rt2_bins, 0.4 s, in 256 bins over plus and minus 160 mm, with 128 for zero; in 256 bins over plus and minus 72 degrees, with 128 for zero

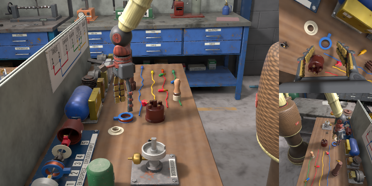R 697 -1 878, 1 -1 -100, 73 -68 1, 85. Camera 278 955 1391, 32 -85 -41, -94 -33 -3

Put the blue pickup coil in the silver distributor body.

0 128 128 123 128 128 128 91
